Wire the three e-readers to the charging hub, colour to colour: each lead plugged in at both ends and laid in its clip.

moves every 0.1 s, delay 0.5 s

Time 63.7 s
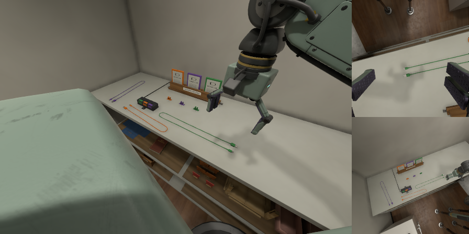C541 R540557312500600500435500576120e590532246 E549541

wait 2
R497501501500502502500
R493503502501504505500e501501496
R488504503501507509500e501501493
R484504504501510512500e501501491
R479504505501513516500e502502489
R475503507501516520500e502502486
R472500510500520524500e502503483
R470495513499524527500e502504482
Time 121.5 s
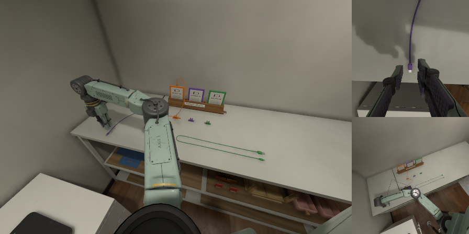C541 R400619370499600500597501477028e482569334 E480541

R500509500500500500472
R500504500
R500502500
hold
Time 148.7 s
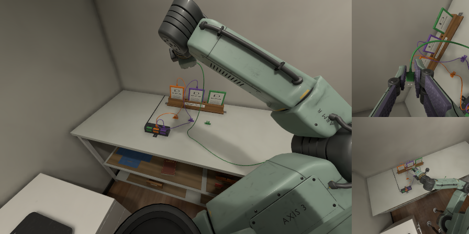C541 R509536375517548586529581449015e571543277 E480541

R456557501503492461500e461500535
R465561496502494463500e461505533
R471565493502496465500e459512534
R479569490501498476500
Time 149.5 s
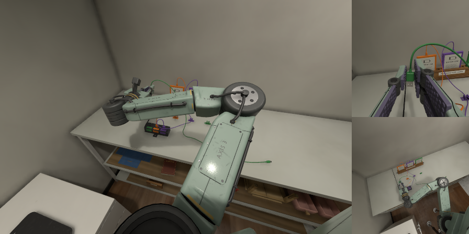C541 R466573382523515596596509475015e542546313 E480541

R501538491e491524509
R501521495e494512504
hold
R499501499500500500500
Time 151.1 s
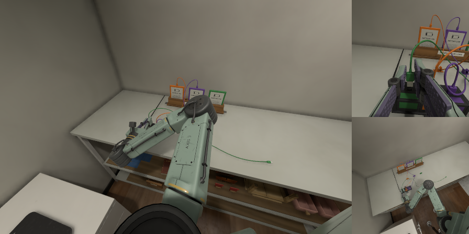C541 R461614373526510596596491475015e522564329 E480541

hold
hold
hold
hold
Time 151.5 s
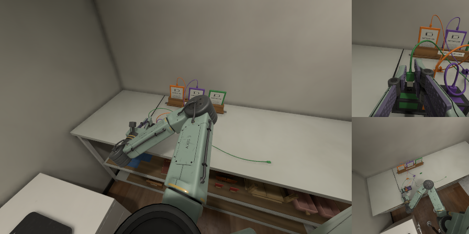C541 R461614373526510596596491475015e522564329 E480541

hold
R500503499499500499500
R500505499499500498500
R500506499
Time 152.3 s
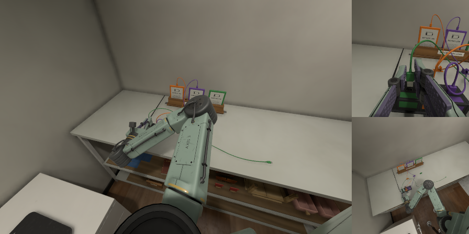C541 R461615372526511596596490475015e522564329 E480541

R499501501
R499501502
R499501502
R499502501501500500500e493493501
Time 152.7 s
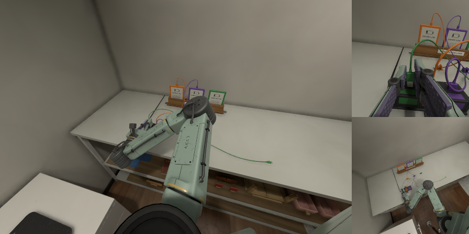C541 R461617372526511596596489475015e521565330 E480541

R499503500503500501500e484485502
R499505499505500502500e472473503
R500505499506500504500e461466501
R500506498506500504500e458469499
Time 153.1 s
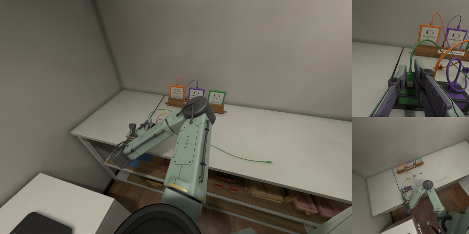C541 R460617373526511596596489475015e521566330 E480541

R501507499504500503500e466478498
R501510500501500502500e479490499
R500514500497500502500
R500519501494500501500
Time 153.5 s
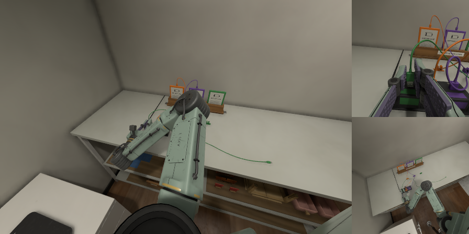C541 R460618372526505596596492475015e515560331 E480541

R500522502491500502500e511510502
R500522502e512510502
R500518499
hold
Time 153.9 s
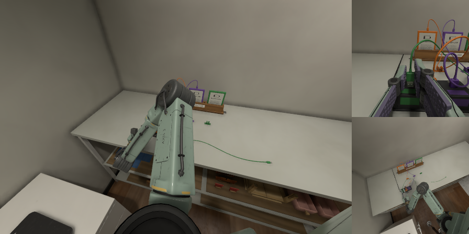C541 R461618372526498597597498474015e501551331 E480541

hold
hold
hold
hold
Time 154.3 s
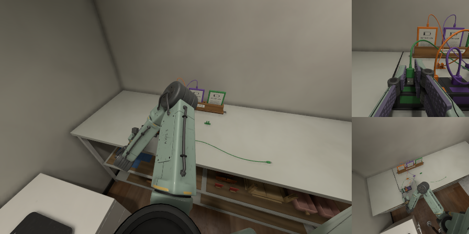C541 R461620373526502596596498474015e503552331 E480541

R498507495498499500500
R498501494500499499510e490493499
R498500495500500500508e488491498
hold
hold
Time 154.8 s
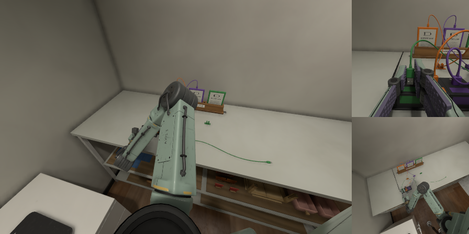C541 R461620374526502596596498474015e503552331 E480541

R501500500
R500498500
R500497500501500501500
R500496500501501502500
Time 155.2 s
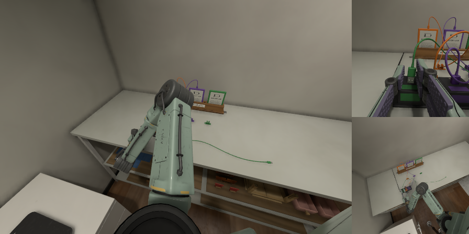C541 R461620372526500597597498474023e500550330 E480541

R500497500e497496499
hold
hold
R500500500
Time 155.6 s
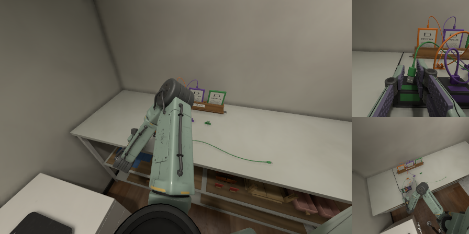C541 R461620372526501597597498474023e500550330 E480541

R500500500501500500477
hold
hold
hold
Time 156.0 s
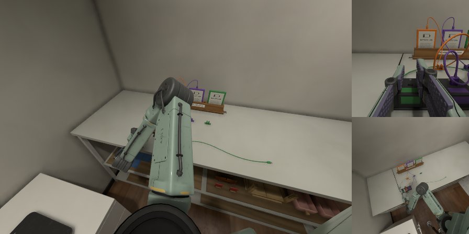C541 R461619372527500596596500473023e499549330 E480541

hold
hold
R500504500499500501500
R500512501498500501500
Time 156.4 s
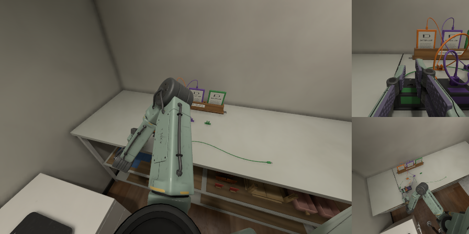C541 R461619372527499596596500473015e499549330 E480541

R501517501496500501500
R500516502494500501500e510509503
R500515502493500502500
hold
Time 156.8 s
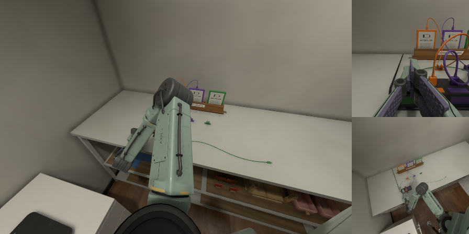C541 R461619372527500596596500473000e499549330 E480541

R500516501495499501500
hold
hold
R500506501497500501500
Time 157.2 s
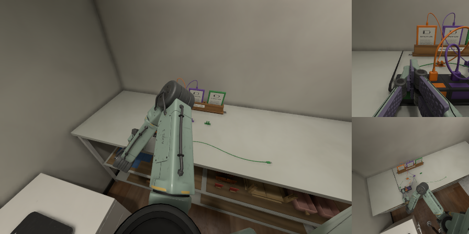C541 R461622373527503596596500473000e500552331 E480541

R500496500499500500528e509499499
R500485497500500501500
R500475495499500503500
R500473495489501510500e537482487
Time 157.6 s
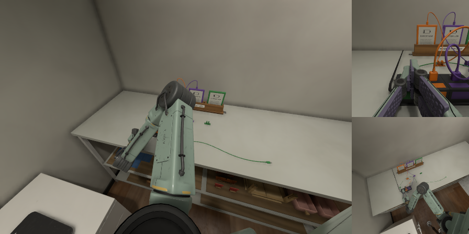C541 R461622373527503596596500473000e501552331 E480541

R499475498478503518500e559484481
R498477503472504523500e568499480
R496480507471505524500e559508482
R497495514471507524500
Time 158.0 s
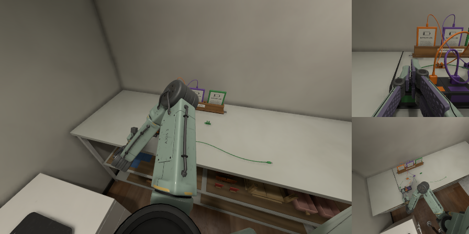C541 R461618371527503596596501473005e504551330 E480541

R498507519470509523500
R500515522469511522500
R502516521469512520500
R503516520469513518500e500520506
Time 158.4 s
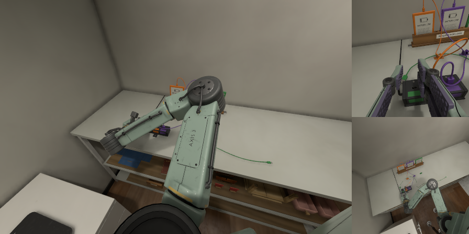C541 R460608371526539589593515466028e523546324 E480541

R503515520469514516500e491516509
R503513520470515514500
R504511518473514511500
R504509517479510507500
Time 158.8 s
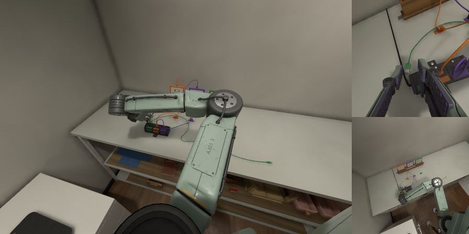C541 R460610379517579559579524444028e536555321 E480541

R504507515487506504500
R502504509494503502500
hold
hold
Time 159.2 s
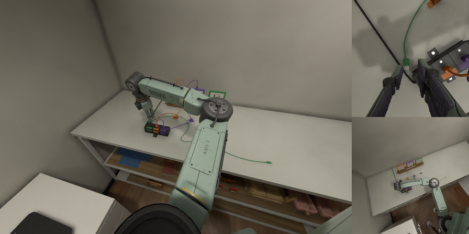C541 R461616387505598517561510422028e533564325 E480541

hold
R500506503501494500494
R499513504501488500500
R498519505500484500500
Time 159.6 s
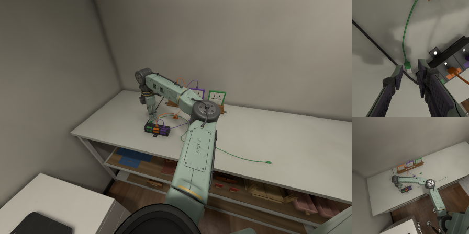C541 R462618392500600499555499416028e526569329 E480541

R498522504500484500500e497507502
R499522503501489500500e500509501
R499518501501495500500e500508501
R500512500
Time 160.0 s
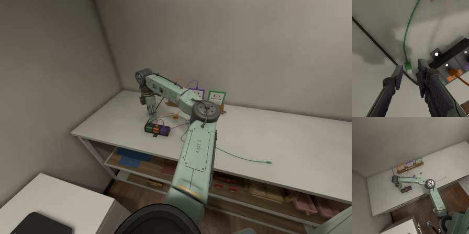C541 R462620392500600500559500419026e526569329 E480541

R500507500500500500478
R500503500
hold
R500501500
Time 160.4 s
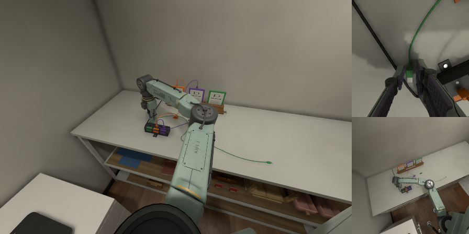C541 R462628394500600501573501431022e525573329 E480541

hold
hold
hold
hold
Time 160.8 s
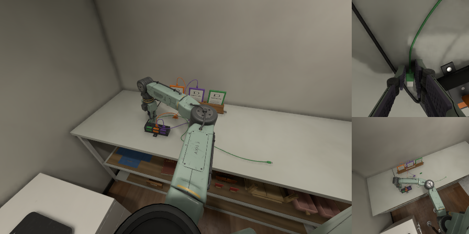C541 R461630394500600501573501432016e525574330 E480541

R500494500
R500485499501500499500
R500473497504498497500
R501466494507496494500
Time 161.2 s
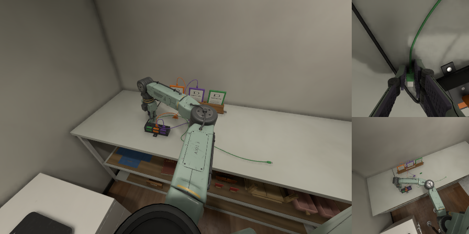C541 R461630394500600501573501432015e525574330 E480541

R501463490513493489500e506467493
R501463485519491485500
R501465482524489482500
R502471482524489482500
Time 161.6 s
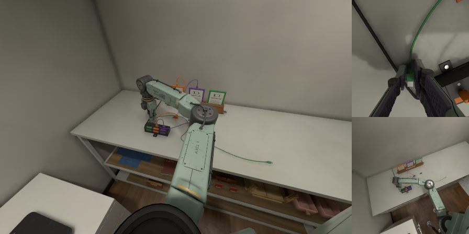C541 R461628394500600501573501432015e525573329 E480541

R501478483525490483500
R499483483526491485500e501471489
R499487483527491486500e498477492
R499490484528491486500e498492498
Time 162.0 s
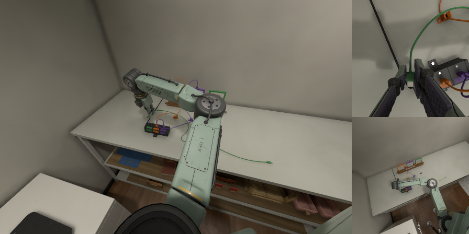C541 R462612389516596525580502440015e528561327 E480541

R498492484529491486500e493500503
R498495485528492487500e485496504
R498502486529493488500
R499510488529494489500
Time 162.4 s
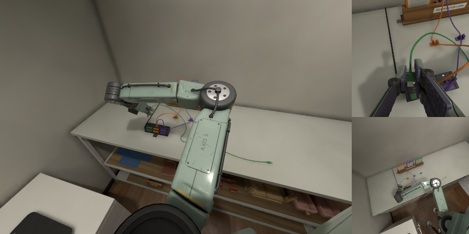C541 R462603381530574560588502453015e530548322 E480541

R498516490526494490500e464508515
R497520492521494491500e451495511
R498522498509496493500e464495507
R499523502497498495500e489507505
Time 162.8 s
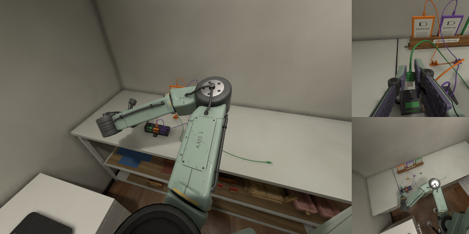C541 R461600375532537587594501465015e527545322 E480541

R501522504491500497500e510515504
R501516504491500498500e512513502
R500508503e509508501
R500503501498500499500e503502500
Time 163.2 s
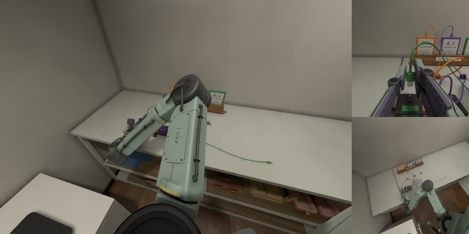C541 R461606371527504596596499473015e512546326 E480541

hold
hold
hold
Re494491499
